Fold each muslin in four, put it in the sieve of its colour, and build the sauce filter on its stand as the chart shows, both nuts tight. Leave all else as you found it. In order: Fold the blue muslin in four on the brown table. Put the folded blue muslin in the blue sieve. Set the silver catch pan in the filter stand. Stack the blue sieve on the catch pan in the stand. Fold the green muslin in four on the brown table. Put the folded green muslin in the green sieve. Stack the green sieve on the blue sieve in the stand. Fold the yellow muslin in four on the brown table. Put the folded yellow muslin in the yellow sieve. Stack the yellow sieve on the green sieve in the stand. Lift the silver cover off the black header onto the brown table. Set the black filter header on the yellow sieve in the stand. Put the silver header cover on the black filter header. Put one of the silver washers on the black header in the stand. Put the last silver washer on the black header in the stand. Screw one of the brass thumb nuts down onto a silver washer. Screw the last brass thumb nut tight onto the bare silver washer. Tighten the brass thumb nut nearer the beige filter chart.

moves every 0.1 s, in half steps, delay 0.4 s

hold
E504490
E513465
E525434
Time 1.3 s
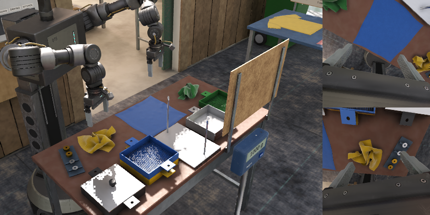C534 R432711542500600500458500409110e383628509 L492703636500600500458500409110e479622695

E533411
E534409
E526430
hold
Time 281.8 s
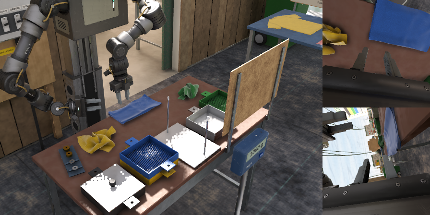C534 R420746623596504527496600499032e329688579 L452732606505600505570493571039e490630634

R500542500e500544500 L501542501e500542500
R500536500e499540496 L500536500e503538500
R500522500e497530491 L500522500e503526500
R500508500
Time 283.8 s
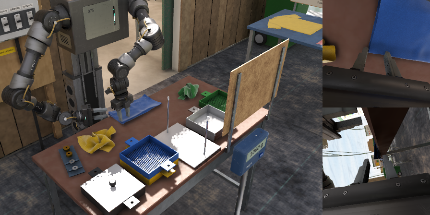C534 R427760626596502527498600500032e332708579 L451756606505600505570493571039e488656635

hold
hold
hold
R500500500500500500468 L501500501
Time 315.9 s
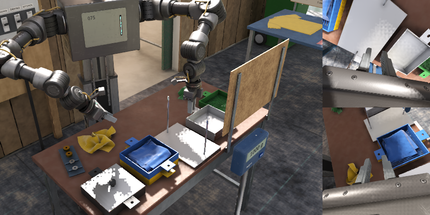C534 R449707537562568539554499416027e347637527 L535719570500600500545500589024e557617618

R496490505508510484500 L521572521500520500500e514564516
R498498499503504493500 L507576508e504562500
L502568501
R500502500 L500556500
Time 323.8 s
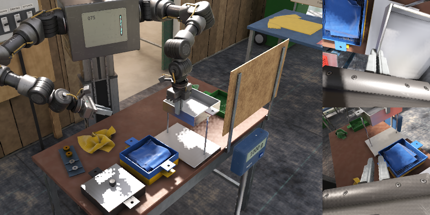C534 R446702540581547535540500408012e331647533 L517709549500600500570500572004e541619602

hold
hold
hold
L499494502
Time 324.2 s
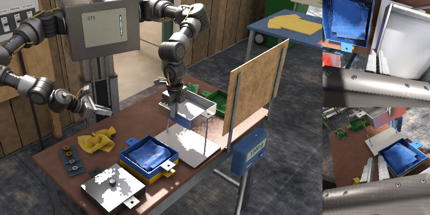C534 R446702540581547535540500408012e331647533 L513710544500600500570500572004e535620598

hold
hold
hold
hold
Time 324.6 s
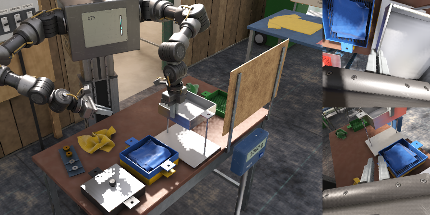C534 R446702540581547535540500408012e331647533 L513710544500600500570500572004e535620598

L500500504
L502504505
L503508504
L501508503
L499508502
L499508502
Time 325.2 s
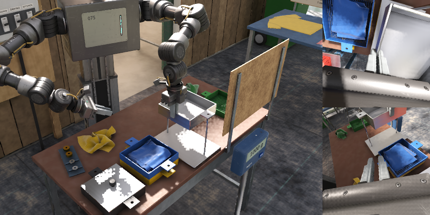C534 R446702540581547535540500408012e331647533 L513710545500600500570500572004e535620598

L501508503e498502499
L501508503
L501508503
L499506502
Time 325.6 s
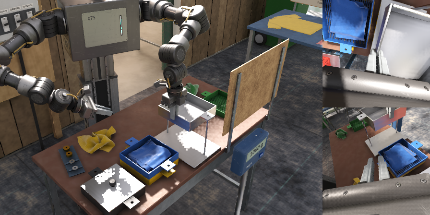C534 R446702540581547535540500408012e331647533 L513712545500600500570500572004e536622598

L499502502
hold
hold
L499504502
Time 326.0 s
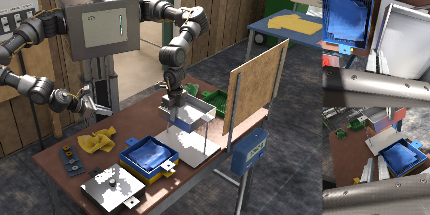C534 R446702540581547535540500408012e331647533 L513715545500600500570500572004e535623597

L499514502
L501528503
L502534501
L501540503
L499540502
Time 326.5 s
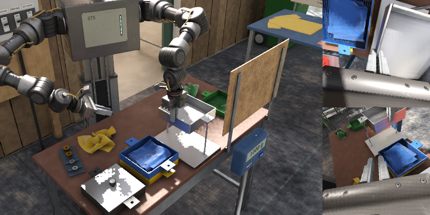C534 R446702540581547535540500408012e331647533 L513716545500600500570500572004e535624597

Re502500501 L499540502e495524496
Re502500501 L499540502e495524496
Re502500501 L501540503e494524495
L501540503
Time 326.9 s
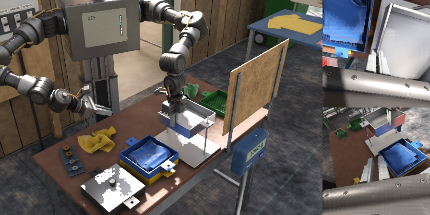C534 R446702540581547535540500408012e331647533 L513723545500600500570500572004e535629596

L502540501
L499540502503500499500
L499540502
L499540502
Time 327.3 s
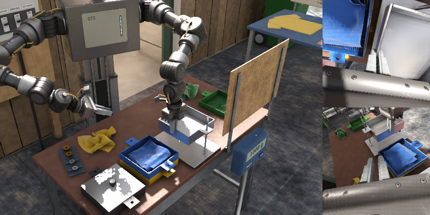C534 R446702540581547535540500408012e331647532 L513732545500600500570500571004e534635596

L499540502
L499538502
L501530503
L501520503
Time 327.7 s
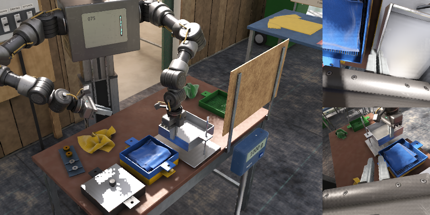C534 R446702540581547535540500408012e331647532 L513740545499600500570500571004e533641595

L501508503
L499502502
hold
hold
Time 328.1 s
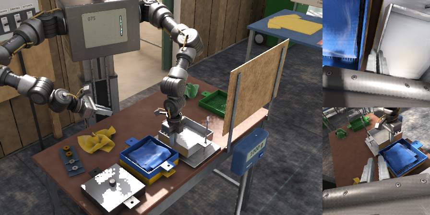C534 R446702540581547535540500408012e331647532 L513749545499600500570501571004e531647594

hold
hold
L499498502
L499502502
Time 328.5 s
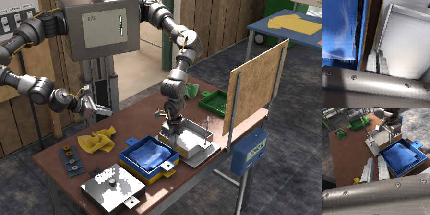C534 R446702540581547535540500408012e331647532 L513751545499600500570500572004e530648594

L499504502
L501504503502500496500
L501502503
L501502503
L499502502
L499504502
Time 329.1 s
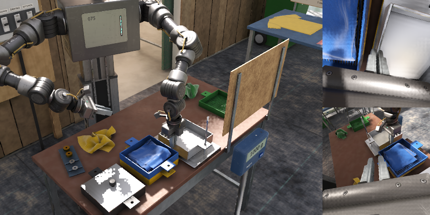C534 R446702540581547535540500408012e331647532 L513751545499600500570500572004e530649594

L499504502
Le494498499
hold
hold
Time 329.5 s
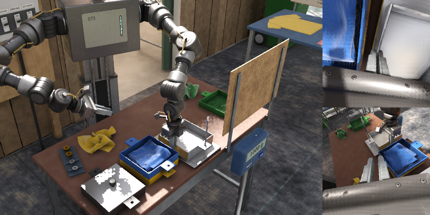C534 R446702540581547535540500408012e331647532 L513753545500600500570500572004e529650594

hold
hold
L500496500 B500500500
hold
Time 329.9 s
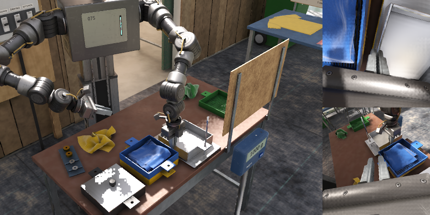C534 R446702540581547535540500408012e331647532 L513753545500600500570500571004e528650594

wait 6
L499500502500500500511
hold
hold
hold
hold
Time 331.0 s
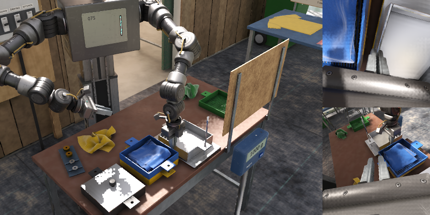C534 R446702540581547535540500408012e331647532 L513753544500600500570500572004e528650594

hold
L502492501
L502482501
L502470501
L500464500
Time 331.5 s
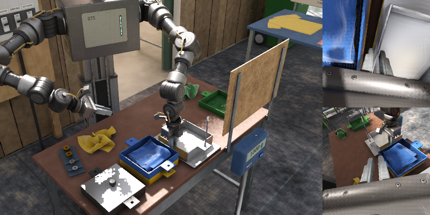C534 R446702540581547535540500408012e331647532 L513753545500600500570500572015e528650594

L498460499
L494464499500498500500
L482468496
L471474495
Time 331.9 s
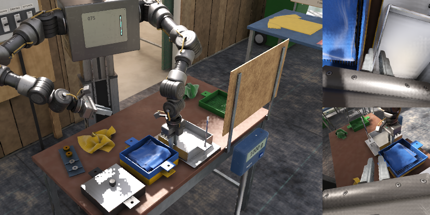C534 R446702540581547535540500408012e331647532 L513750545500600500570500571015e529648594

L467484495
L467492495
L470502497
L473508496
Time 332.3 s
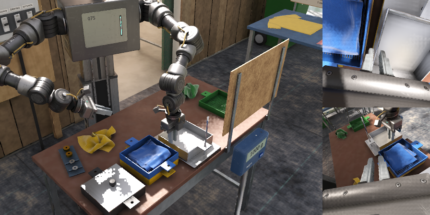C534 R446702540581547535540500408012e331647532 L512743544500600500569500572015e531643594

L479512497
L486512497
L491508500
hold
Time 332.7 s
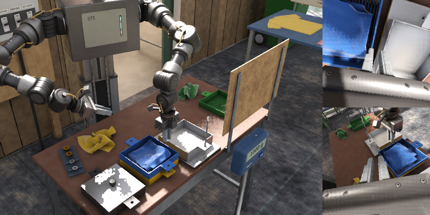C534 R446702540581547535540500408012e331647532 L505741543500600500569500572015e527642592

hold
hold
L500508500
L500518500
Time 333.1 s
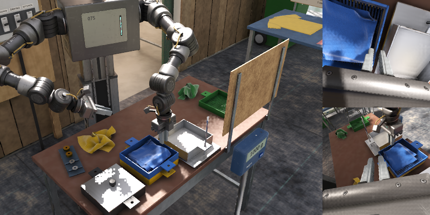C534 R446702540581547535540500408012e331647532 L502743543500600500569500572015e525644591

L501524503
L502524501499498502500
L502522501
L500522500
L500514500
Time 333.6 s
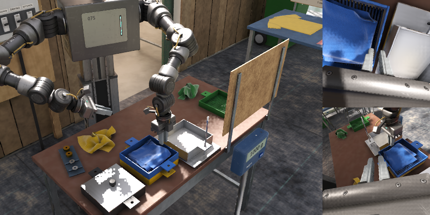C534 R446702540581547535540500408012e331647532 L502745543500600500569500572015e524645591

hold
hold
hold
L500500500500500500485
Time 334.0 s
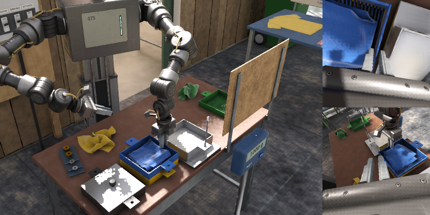C534 R446702540581547535540500408012e331647532 L502750543499600500569500573015e524649591

hold
hold
hold
hold
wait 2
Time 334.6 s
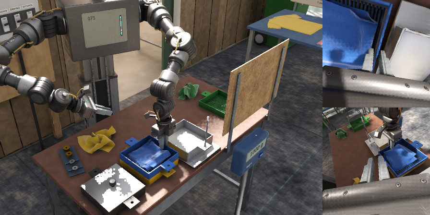C534 R446702540581547535540500408012e331647532 L502750543500600500569500573014e523649591

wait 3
L500494500
L500486500
L500474500
L502466501498502499500
L503458499
L504454497
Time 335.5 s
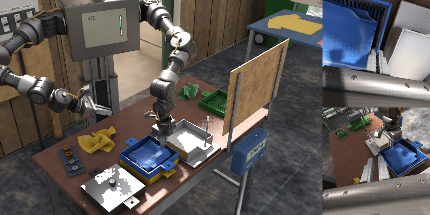C534 R446702540581547535540500408012e331647532 L502750543500600500569500573004e523649591

L507450495499500502500
L512448494
L516444494
L521442494499502502500
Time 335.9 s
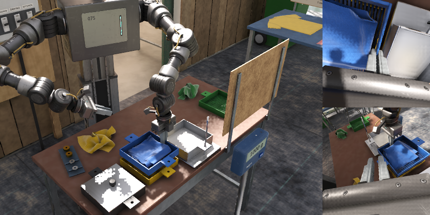C534 R446702540581547535540500408012e331647532 L502744543501600500569500572004e525645591

L520448492e511456505
L516460494e507464503
L509476495e503482504
hold
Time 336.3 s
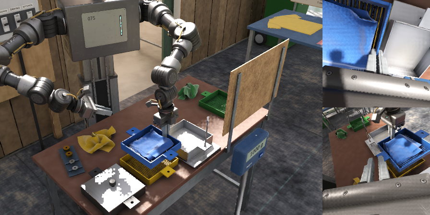C534 R446702540581547535540500408012e331647532 L505733542500600500569500572004e527638592

hold
L500494500
hold
hold
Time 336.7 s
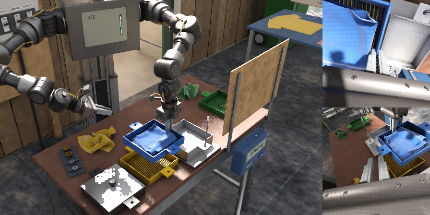C534 R446702540581547535540500408012e331646532 L507727541500600500570500571004e529632593

hold
R500500500 L504486502
L507470503
L514452509
